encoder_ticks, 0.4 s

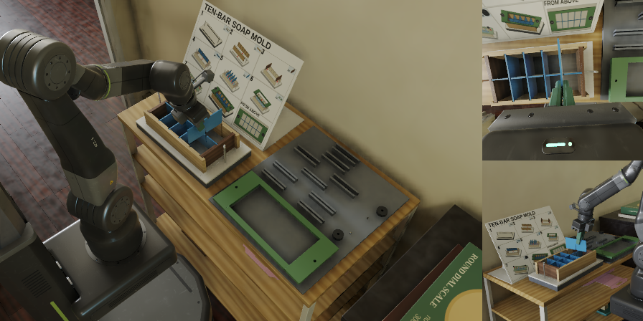R joints -23 5 118 -8 42 -155, 398 48 863, 29 2 -96, 5 -100 0, 2. Torso joints 291. Base. Camera -101 -710 1824, 41 47 -78, 75 -66 0
1791,2104,3386,1954,2522,288,2,291,0,0,2048

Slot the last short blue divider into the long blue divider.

1792,2115,3397,1951,2501,291,0,291,0,0,2048
